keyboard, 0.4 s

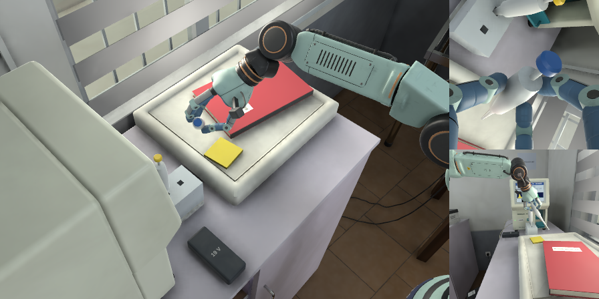R -59 662 614, -68 72 -13, -66 -52 54, 28, tips 0 -27 147, 17 11 145, -16 9 145. Camera 911, 0 78 62, 100 0 0

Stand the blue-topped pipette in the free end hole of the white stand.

> d1 r17 s21 k11 e13 j3 x15
